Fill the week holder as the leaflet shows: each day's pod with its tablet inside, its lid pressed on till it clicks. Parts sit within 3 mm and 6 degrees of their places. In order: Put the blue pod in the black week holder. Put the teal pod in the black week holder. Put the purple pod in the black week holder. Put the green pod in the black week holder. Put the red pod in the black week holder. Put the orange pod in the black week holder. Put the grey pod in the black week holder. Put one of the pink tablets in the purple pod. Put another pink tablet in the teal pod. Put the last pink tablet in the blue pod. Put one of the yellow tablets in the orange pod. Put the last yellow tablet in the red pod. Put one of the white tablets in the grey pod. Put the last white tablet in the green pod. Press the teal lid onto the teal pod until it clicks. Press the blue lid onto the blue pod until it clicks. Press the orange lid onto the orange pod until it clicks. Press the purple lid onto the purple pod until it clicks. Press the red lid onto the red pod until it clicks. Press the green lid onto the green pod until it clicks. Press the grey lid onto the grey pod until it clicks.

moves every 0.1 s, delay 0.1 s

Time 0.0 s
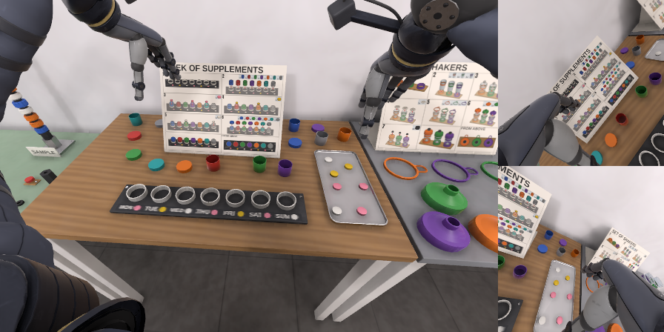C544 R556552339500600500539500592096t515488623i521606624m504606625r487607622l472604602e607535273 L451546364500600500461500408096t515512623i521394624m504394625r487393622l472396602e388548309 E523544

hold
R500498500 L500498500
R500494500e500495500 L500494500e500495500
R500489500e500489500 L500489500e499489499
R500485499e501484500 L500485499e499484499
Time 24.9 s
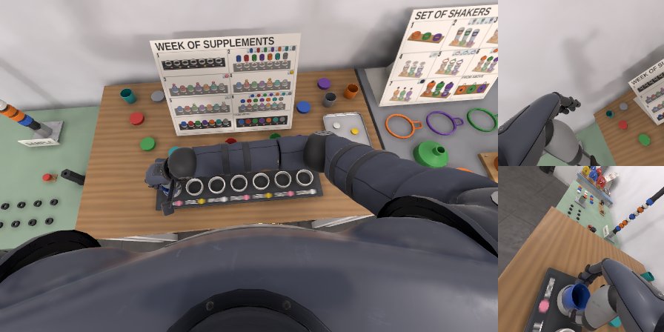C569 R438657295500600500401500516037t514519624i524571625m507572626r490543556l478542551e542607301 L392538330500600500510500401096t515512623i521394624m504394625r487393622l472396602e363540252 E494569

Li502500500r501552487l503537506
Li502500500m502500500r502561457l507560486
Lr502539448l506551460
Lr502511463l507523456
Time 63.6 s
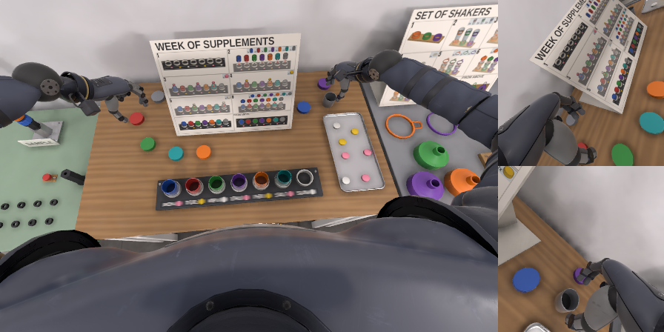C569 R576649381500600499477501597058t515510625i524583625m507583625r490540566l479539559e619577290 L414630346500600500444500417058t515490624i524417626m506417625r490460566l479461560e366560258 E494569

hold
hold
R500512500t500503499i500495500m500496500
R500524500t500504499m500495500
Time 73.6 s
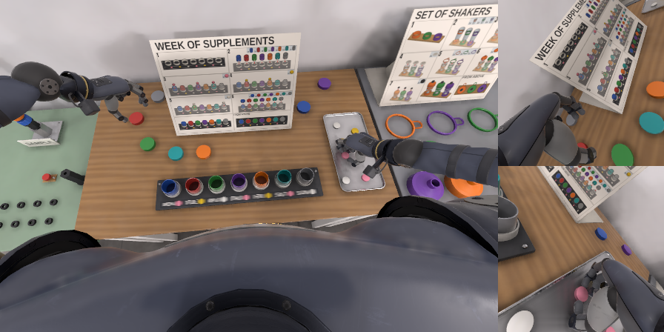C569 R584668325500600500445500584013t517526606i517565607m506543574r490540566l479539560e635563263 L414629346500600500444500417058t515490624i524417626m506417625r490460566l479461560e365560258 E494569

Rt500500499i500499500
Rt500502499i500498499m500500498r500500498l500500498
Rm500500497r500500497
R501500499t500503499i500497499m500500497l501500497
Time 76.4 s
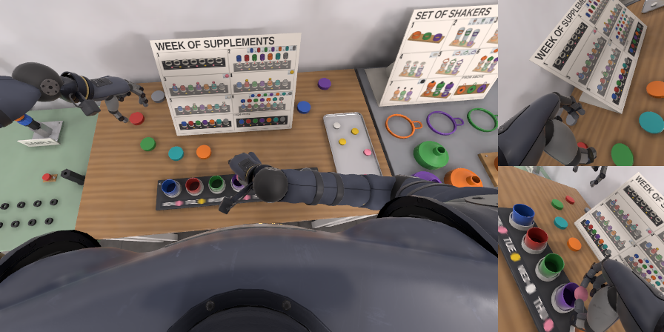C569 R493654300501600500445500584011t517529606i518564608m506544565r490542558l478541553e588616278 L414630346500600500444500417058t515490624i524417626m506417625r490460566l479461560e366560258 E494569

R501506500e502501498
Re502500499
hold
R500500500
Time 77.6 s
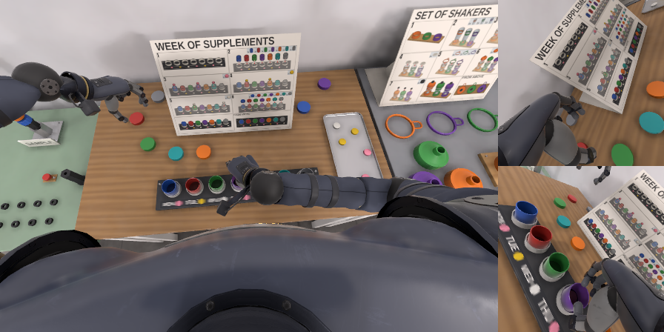C569 R492656300500600500445500584018t517524607i517569608m506544566r490542559l478541553e587616277 L414630346500600500444500417058t515490624i524417626m506417625r490460566l479461560e366560258 E494569

Ri499505500m500500506
Ri499501500m500500504r500500504l501499504
Ri500499500m500499503r500500502
R500499500i500498500r500500502
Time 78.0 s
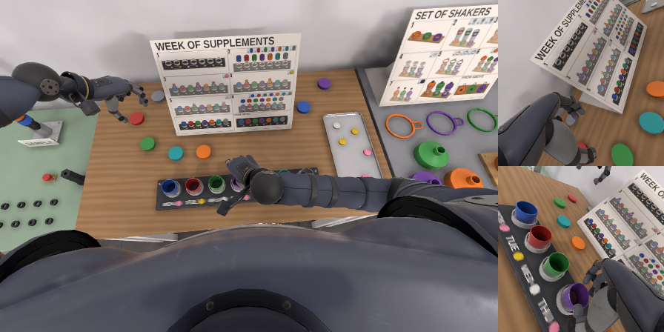C569 R492656300500600500445500584023t516521607i516574608m506544573r490540564l479539559e587616277 L414630346500600500444500417058t515490624i524417626m506417625r490460566l479461560e366560258 E494569

Rm500500501
R500498500
R501496500500501500500
R503489501500505500500
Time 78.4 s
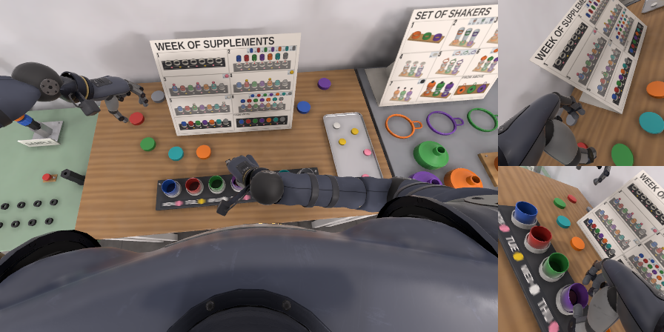C569 R493656300500600500445500584022t516521607i517572608m506543574r490540566l479539559e587616277 L414630346500600500444500417058t515490624i524417626m506417625r490460566l479461560e366560258 E494569

R507483503500509500500
R519483509500512500500
R531486515500515500500e518493497
R540490517500516500500e526489496
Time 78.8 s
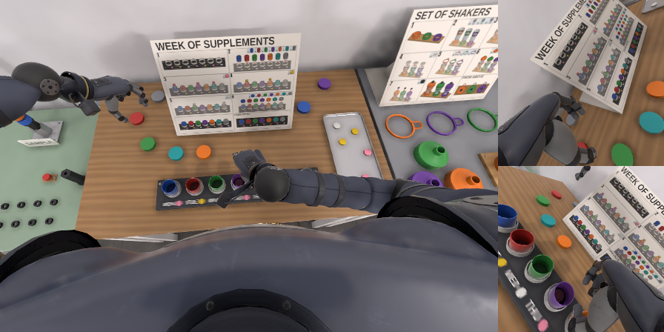C569 R499649303500600500459500591022t516521607i517572608m506543574r490540566l479539559e588616276 L414630346500600500444500417058t515490624i524417626m506417625r490460566l479461560e366560258 E494569

R545493517500517500500e530486492
R548495516500517500500e532484490
R548497514500516499500e532482489
R549499511500516499500e532480487
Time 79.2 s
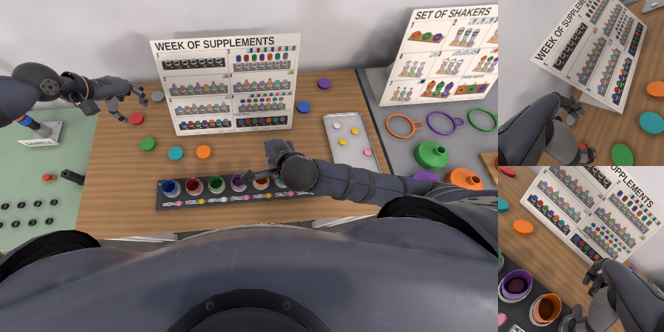C569 R519646310499600500483500599022t516521607i517572608m506543574r490540566l479539559e601610273 L414630346500600500444500417058t515490624i524417626m506417625r490460566l479461560e365559258 E494569

R549499509500517500500e532477486
R550500507500517500500e531475485
R550501505501516499500e529473485
R550503502500516499500e528470485
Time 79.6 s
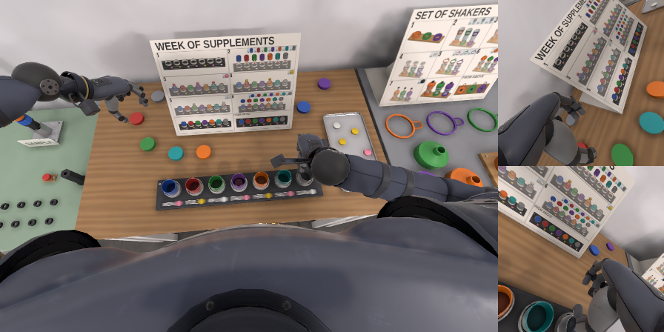C569 R541646314500600500509500600022t516521607i517572608m506543574r490540566l479539559e615600266 L414630346500600500444500417058t515490624i524417626m506417625r490460566l479461560e366560258 E494569

R550503499500517500500e526467485
R550504497500517500500e524465486
R549505494500516499500e522464488
R549507492500516499500e519463490
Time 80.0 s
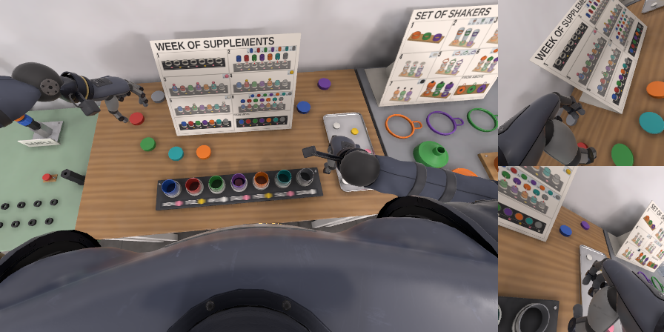C569 R563648313500600500534500594022t516521607i517572608m506543574r490540566l479539559e627585260 L414630346500600500444500417058t515490624i524417626m506417625r490460566l479461560e366560258 E494569

R549508490500517500500e515463493
R547510488500517500500
R546512487500516500500
R540515486500516500500
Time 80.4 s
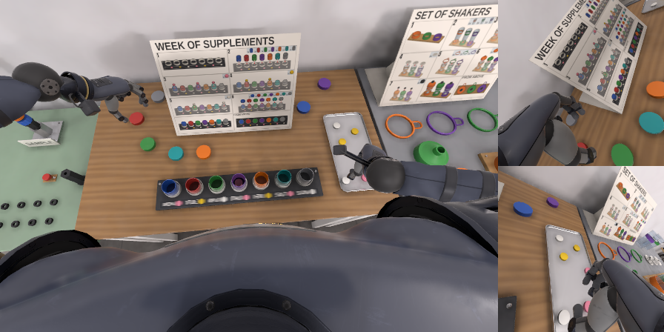C569 R585652309500600500557500582022t516521607i517572608m506543574r490540566l479539559e635568256 L414630346500600500444500417058t515490624i524417626m506417625r490460566l479461560e366560258 E494569

R533517487500516499500
R521518492500514499500
R510517496500511500500
R504510498499506500500
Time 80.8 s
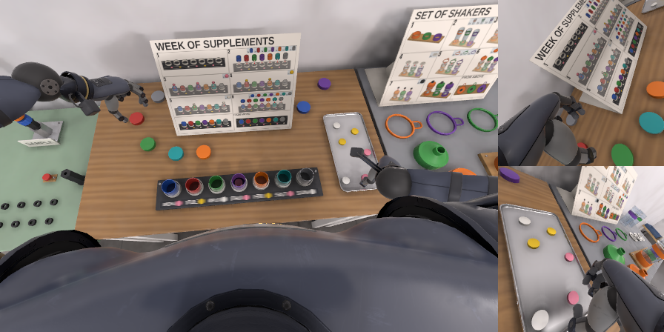C569 R597659304500600501574500568022t516521607i517572608m506543574r490540566l479539559e636564255 L414630346500600500444500417058t515490624i524417626m506417625r490460566l479461560e365560258 E494569

R501503499
hold
hold
R499509500t501504499i501496500
R499517500t501505499i501495500
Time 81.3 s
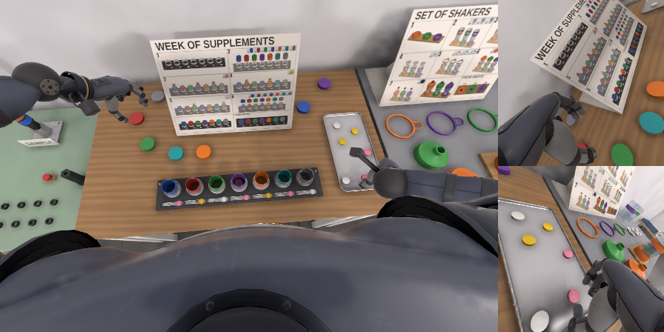C569 R598661304500600500576500565022t516521607i517572608m506543574r490540566l479539559e636566254 L414630346500600500444500417058t515490624i524417626m506417625r490460566l479461560e366560258 E494569

R500517500t501504500i501495500
R500514500t500502500i500495500
R500508499t500501500i500495500
Rt500502500i500495500
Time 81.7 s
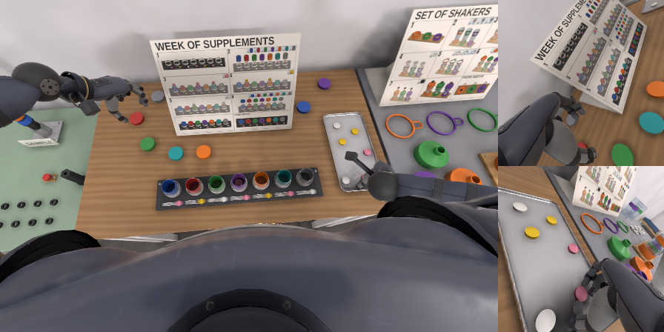C569 R597668304500600500576500565014t517526606i518566607m506543574r490540566l479539559e634572253 L414630346500600500444500417058t515490624i524417626m506417625r490460566l479461560e365560258 E494569

Rt500499500i500500501
Rt500501499i500499499m500500499r500500499l500500499
Rt500502499i500498499m500500497r500500497l500500497
Rt500504499m500500497l501500497
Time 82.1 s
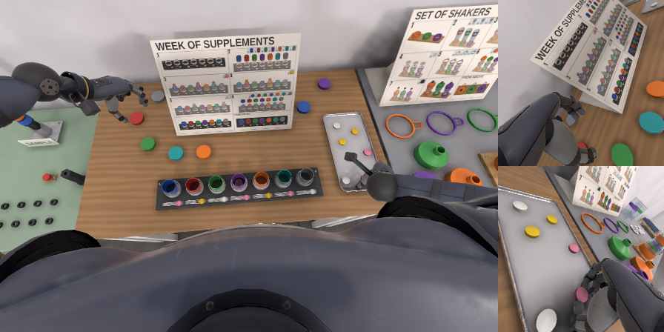C569 R598668304500600500576500565013t517526606i518564607m506543574r490540565l479539559e634573253 L414630346500600500444500417058t515490624i524417626m506417625r490460566l479461560e366560258 E494569

R499500500500500500500i500497500m500500497r500500497
R499492500500498500500m500500497r500500497l501501497
R497482500500494500500m500500497
R487475500500491500500i501496499m500500497r500501498
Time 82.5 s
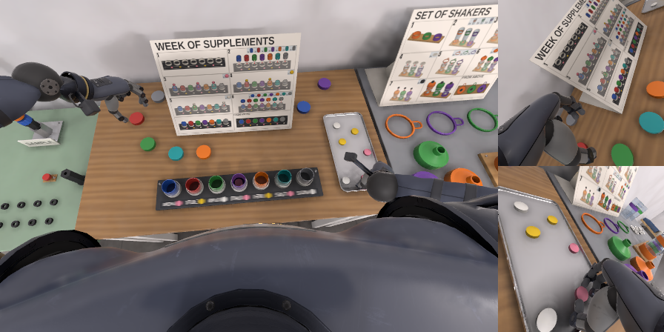C569 R597667304500600500575500566010t517529606i518564608m506544570r490540561l479539556e634571253 L414630346500600500444500417058t515490624i524417626m506417625r490460566l479461560e366560258 E494569

R475473499500490500500
R463476499500490500500m500501498r500501498l500501499
R453480500500489500500
R448485499500489500500e486538502
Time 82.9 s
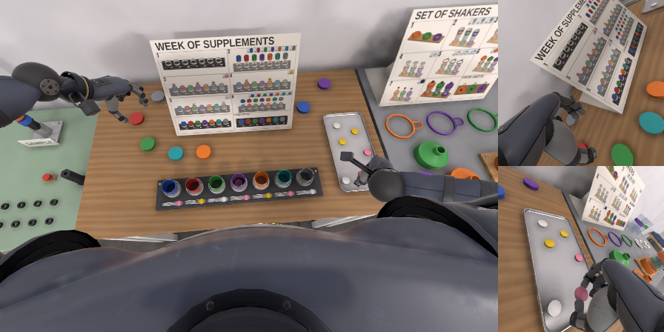C569 R587656304500600500565500576010t517529606i518564608m506544567r490541559l479540554e635569254 L414630346500600500444500417058t515490624i524417626m506417625r490460566l479461560e366560258 E494569

R447488499500489500500
R446491499500489500500
R445494499500489500500
R445497499500489500500
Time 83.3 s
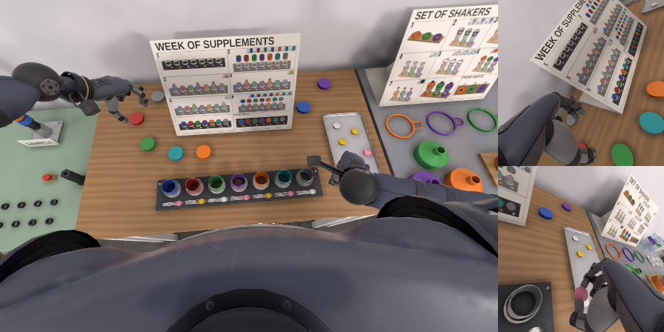C569 R563650303500600500551500586011t517529606i518564608m506545566r490542558l479541553e626588255 L414630346500600500444500417058t515490624i524417626m506417625r490460566l479461560e365560258 E494569

R446499499500489501500e463541512
R451502499500489501500e465533514
R456505499500489500500e468526511
R465510499500491500500e475518507
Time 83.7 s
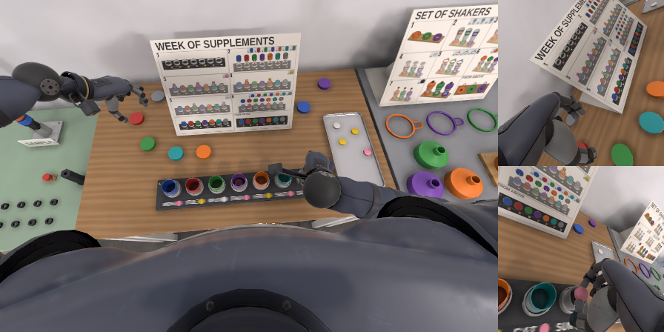C569 R540649303500600500535500594011t517529606i518564608m506545566r490542558l479541553e610607260 L414630346500600500444500417058t515490624i524417626m506417625r490460566l479461560e366560258 E494569

R476514499500493500500
R488513500
R497511500500499501500
hold
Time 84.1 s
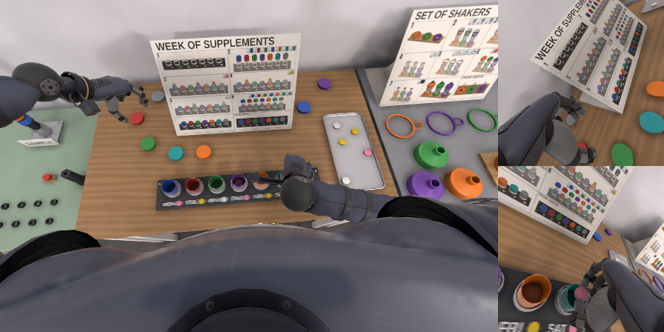C569 R529655303501600500525500597011t517529606i518564608m506545566r490542558l479541553e601613262 L414630346500600500444500417058t515490624i524417626m506417625r490460566l479461560e366560258 E494569

R501502500
hold
Ri500496498m500500499
Rt500501500i500497498
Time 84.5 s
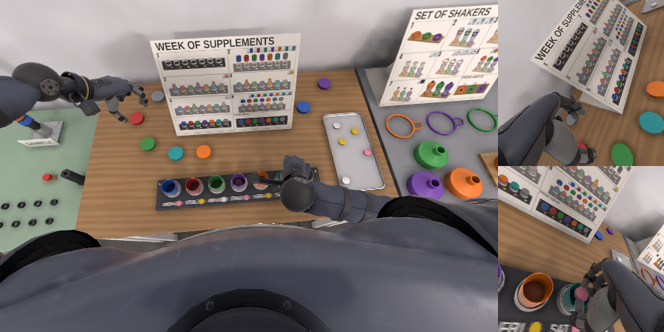C569 R529657303500600500525500597011t517529606i518564608m506545566r490542558l479541553e602613261 L414630346500600500444500417058t515490624i524417626m506417625r490460566l479461560e366560258 E494569

Rt500501500i500499500m500500501
Rt500499500i500501501m500500501
Rt500497500i500502500
R500500500t500496501i500503500
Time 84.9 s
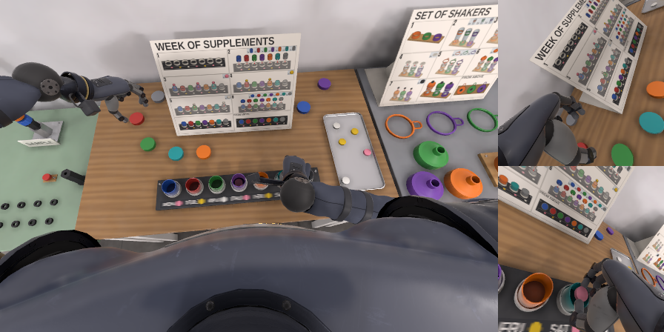C569 R529656303500600500525500597012t517528606i518565608m506545566r490542558l479541553e602613261 L414630346500600500444500417058t515490624i524417626m506417625r490460566l479461560e366560258 E494569

Rt499496500i500504500
Rt499496500i499506500m500499503r500499503l500499502
Ri499506500m500499505r500499504l501498503
Ri499505500m500500506r500499504
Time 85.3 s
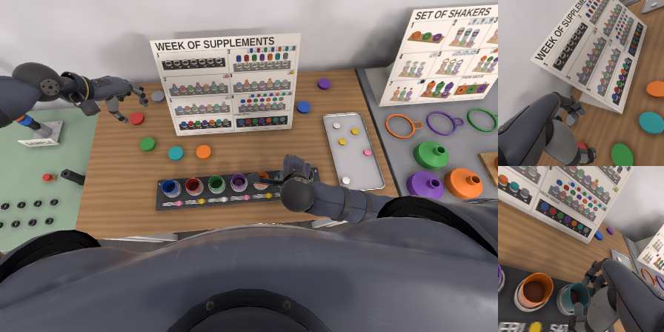C569 R529656303500600500525500597020t516523607i517571608m506544568r491541560l479540554e602613261 L414630346500600500444500417058t515490624i524417626m506417625r490460566l479461560e366560258 E494569

Rr499500504l500499502
Ri500500499m500500503r499500502l500500502
R500499500i500499500r500500502l500500502
Rr500500502
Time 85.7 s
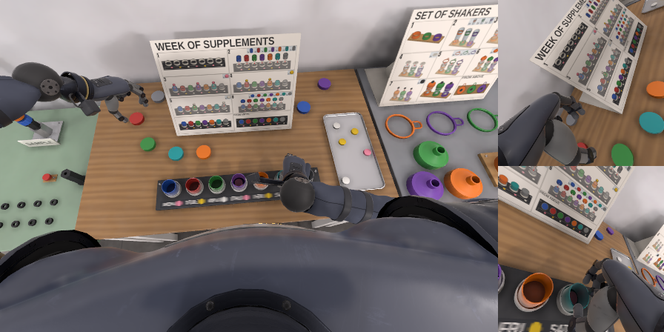C569 R529656303500600500525500597022t516522607i517574607m506544574r490540564l479539558e602613261 L414630346500600500444500417058t515490624i524417626m506417625r490460566l479461560e366560258 E494569

R500498500i500499500l500500501
R500497501l500500501
R501490504
R503483510500499500500
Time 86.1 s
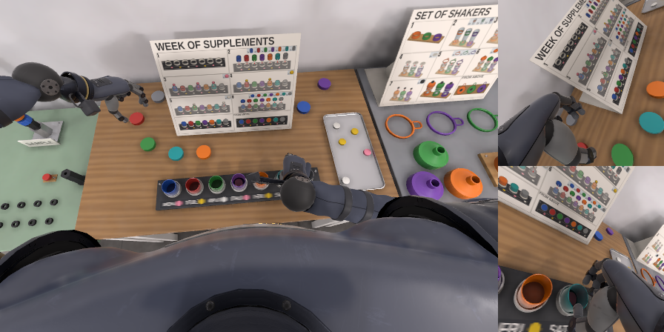C569 R529655303500600500525500597021t516522607i517573607m506544574r490540566l479539559e602613261 L414630346500600500444500417058t515490624i524417626m506417625r490460566l479461560e366560258 E494569

R507485523
R512489535500499500500
R517492543500499500500e513484520
R521494546500499500500e515481520
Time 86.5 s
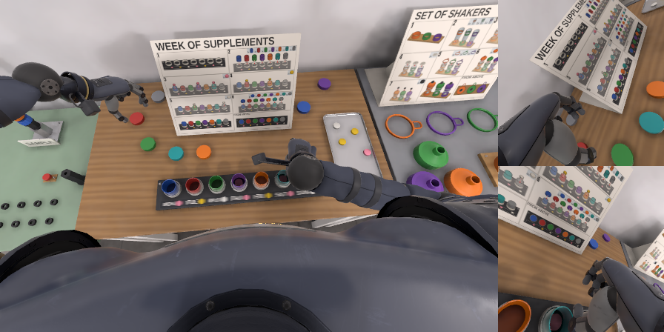C569 R533649315500600500523500597021t516522607i517573607m506544574r490540566l479539559e604610266 L414630346500600500444500417058t515490624i524417626m506417625r490460566l479461560e366560258 E494569

R526495546500499500500e517480515
R529496543500499500500e518479510
R534498539e521477506
R539500534501499500500
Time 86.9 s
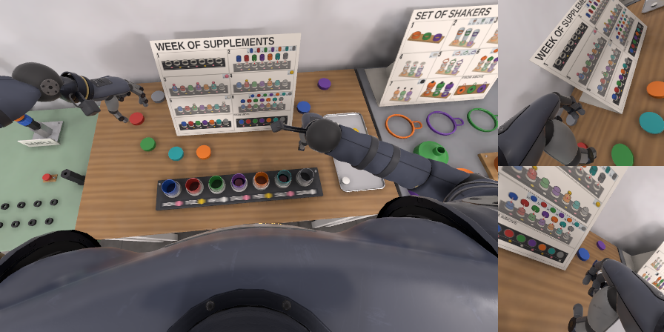C569 R544647335500600499522501598021t516522607i517573607m506544574r490540566l479539559e611601274 L414630346500600500444500417058t515490624i524417626m506417625r490460566l479461560e366560258 E494569

R545501525
R549502516500499500500
R551504506500498500500
R551506497
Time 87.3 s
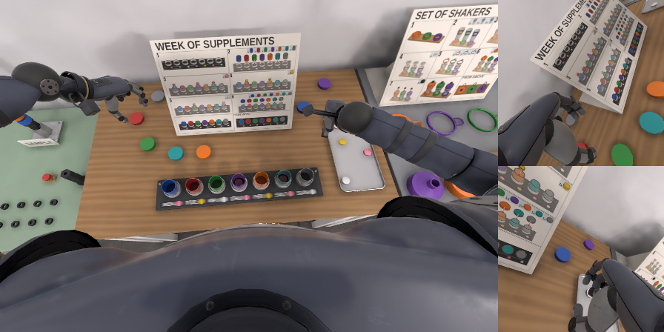C569 R565648344500600499520501598021t516522607i517573607m506544574r490540566l479539559e621589271 L414630346500600500444500417058t515490624i524417626m506417625r490460566l479461560e366560258 E494569

R550507488
R549508483501499500500
R546509478
R543511475500499500500
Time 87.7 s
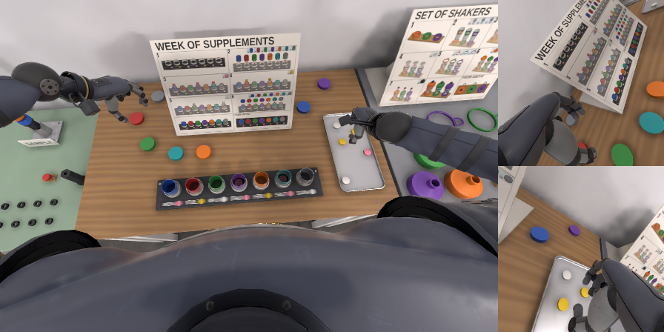C569 R587651339500600500518500598021t516522607i517573607m506544574r490540566l479539559e633572262 L414630346500600500444500417058t515490624i524417626m506417625r490460566l479461560e365560258 E494569

R538513476
R532514479500499500500
R521516485
R511516491
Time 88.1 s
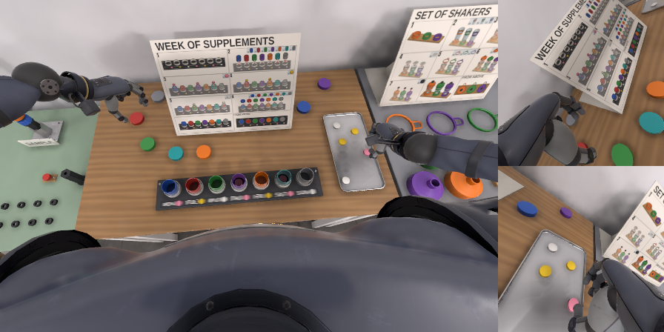C569 R603657329500600500517500599021t516522607i517573607m506544574r490540566l479539559e637556258 L414630346500600500444500417058t515490624i524417626m506417625r490460566l479461560e366560258 E494569

R504510496
R502503499499500500500
R500500500
hold
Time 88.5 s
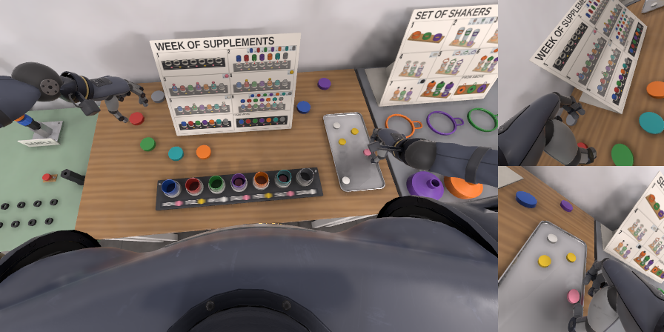C569 R604661328500600500517500599021t516522607i517573607m506544574r490540566l479539559e637557257 L414630346500600500444500417058t515490624i524417626m506417625r490460566l479461560e365560258 E494569

R499502500t501504499i501496500
R500509500t501505500
R500517500t501504500i501495501
R500518500i500496500
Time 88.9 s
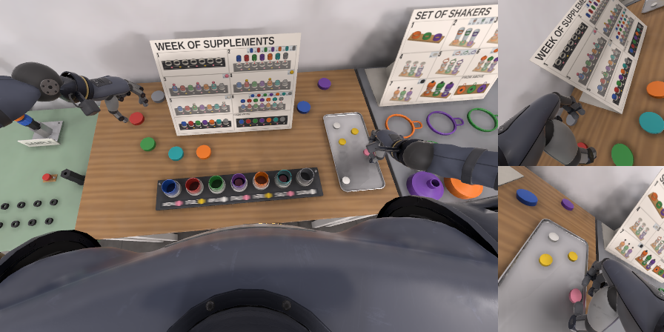C569 R604664328500600500517500599016t517526606i517569607m506544574r490540566l479539559e637559257 L414630346500600500444500417058t515490624i524417626m506417625r490460566l479461560e366560258 E494569

R500514500t500501500i500495500
R500507500t500502500i500495500
Ri500496501
Rt500500499i500499499r500500499
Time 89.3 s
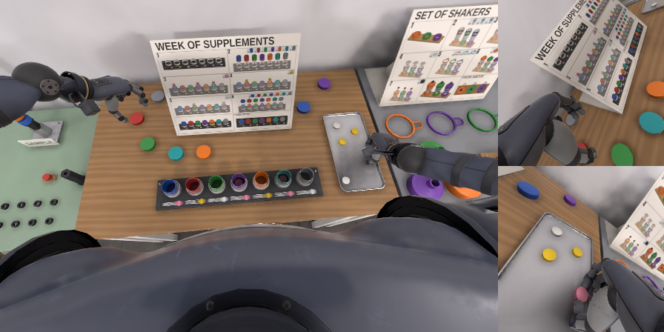C569 R604668328500600500517500599012t517527607i518564607m506544574r490540566l479539559e636565257 L414630346500600500444500417058t515490624i524417626m506417625r490460566l479461560e366560258 E494569

R500503499500500500500t500502499i500498499m500500497r500500497l501501498
Rt500502499
Rt500503500i500497500m500500497r500500497l501500497
R500500499500499500500m500500497r500500497l500500498
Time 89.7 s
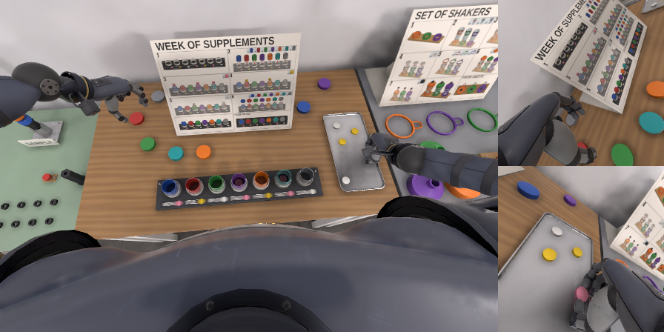C569 R604668328500600500517500599011t517528606i518564607m506544571r490540563l479539557e636565257 L414630346500600500444500417058t515490624i524417626m506417625r490460566l479461560e366560258 E494569

R499493499500497500500m500500497r500500497l500500498
R497484499500494500500m500500497r500500497l500501498
R488476498500491500500
R476474495500489500500i501496498m500501498r500501498l500501498
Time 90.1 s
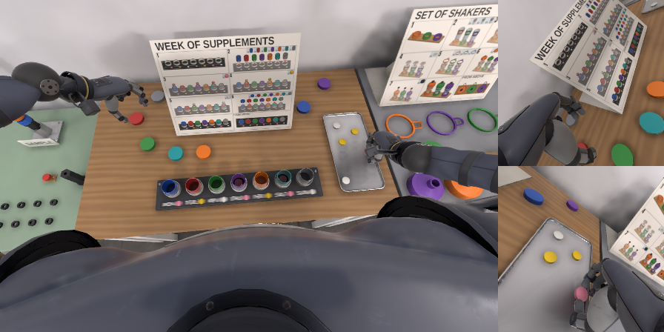C569 R603663327500600500510500600011t517528607i518564608m506544568r490540560l479540554e636561257 L414630346500600500444500417058t515490624i524417626m506417625r490460566l479461560e365560258 E494569

R464477493500488500500
R456481492499488500500
R452484491499488500500
R451487490500488500500
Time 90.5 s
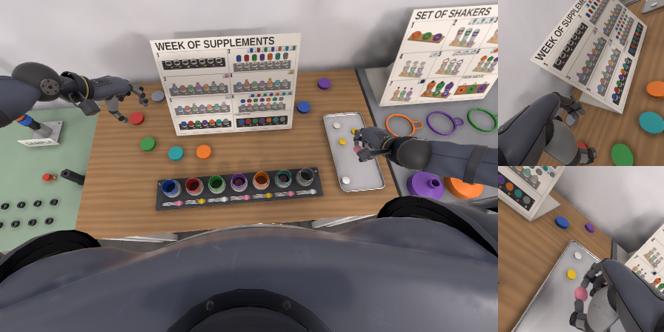C569 R586654324501600500492500600011t517528607i518564608m506545566r490541558l478541553e637556258 L414630346500600500444500417058t515490624i524417626m506417625r490460566l479461560e366560258 E494569

R450489490500488501500
R449490490500488501500e493526506
R449492490500489500500
R449493491500489500500
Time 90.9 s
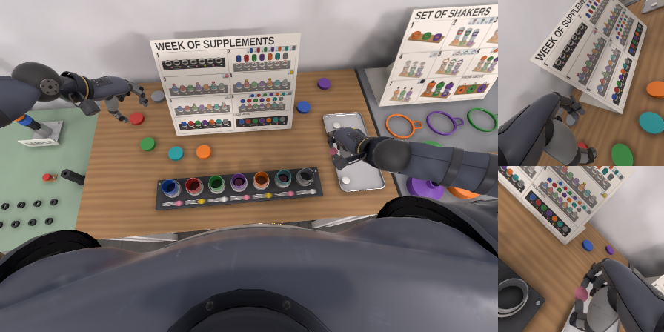C569 R564649320500600500474500596011t517528607i518564608m506545566r490541558l478541553e635566259 L414630346500600500444500417058t515490624i524417626m506417625r490460566l479461560e365560258 E494569

R449494490500488501500
R450494490500488501500
R450495490500488500500
R449496490500488500500
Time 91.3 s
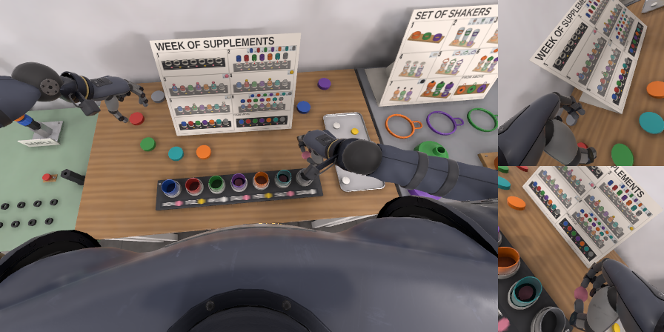C569 R541646315500600500457500590011t517528607i518564608m506545566r490541558l478541553e628583263 L414630346500600500444500417058t515490624i524417626m506417625r490460566l479461560e365560258 E494569

R449496490500488500500e468536520
R449497490500488500500
R449498491500488500500
R449498490500489500500
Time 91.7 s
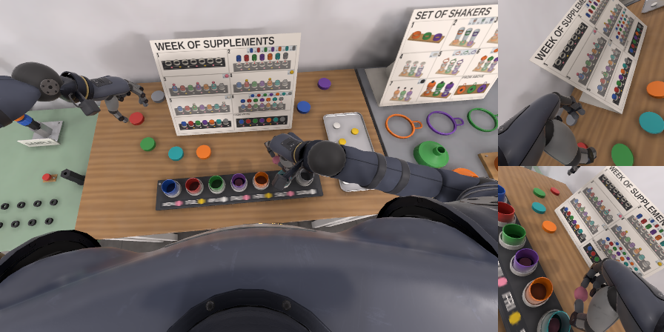C569 R518645311500600500441500580011t517528607i518564608m506545566r490541558l478541553e614599271 L414630346500600500444500417058t515490624i524417626m506417625r490460566l479461560e366560258 E494569

R449498490500489501500
R449499490500488501500
R449500490500488500500e455516520
R449500490500488500500e454512520
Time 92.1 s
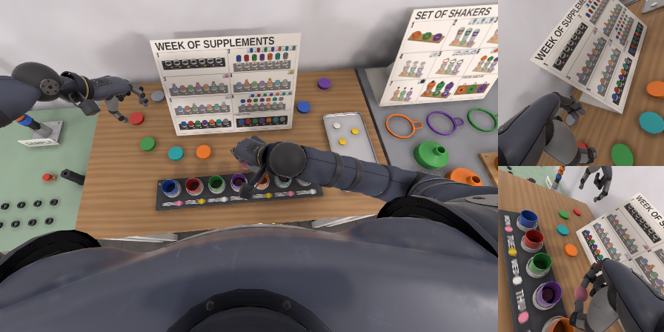C569 R495644306500600500427500569011t517528607i518564608m506545566r490541558l478541553e595611279 L414630346500600500444500417058t515490624i524417626m506417625r490460566l479461560e366560258 E494569

R449501490500488500500e454510516
R449502490500488501500e454507514
R449502489500488501500
R450503490500489501500
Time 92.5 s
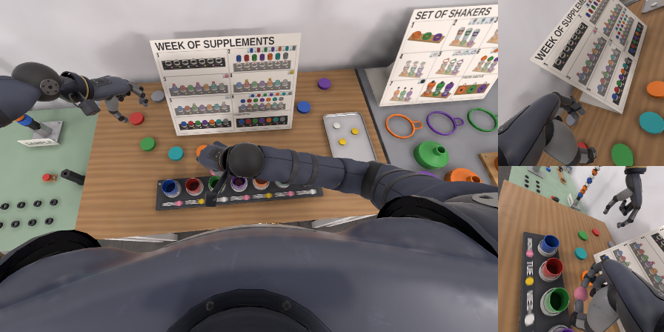C569 R472645302500600500416500554011t517528607i518564608m506545566r490541558l478541553e574616286 L414630346500600500444500417058t515490624i524417626m506417625r490460566l479461560e366560258 E494569

R450505490500489500500
R450507490500488500500
R454508491500488501500
R460510492500489501500e467493506
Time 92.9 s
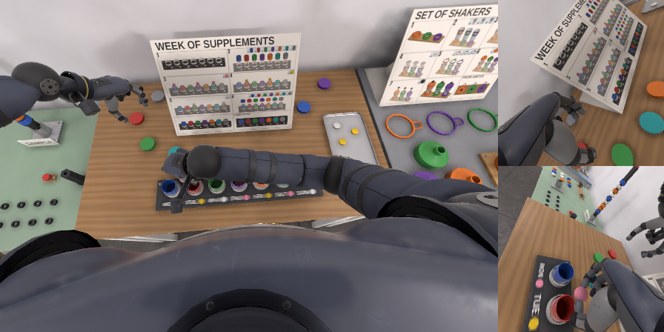C569 R450648297501600500407501538011t517528607i518564608m506545566r490541558l478541553e553616290 L414630346500600500444500417058t515490624i524417626m506417625r490460566l479461560e366560258 E494569

R470514494500491501500e476490510
R481517497500493501500e486489512
R491515499500496501500e494492509
R498511500e500496505
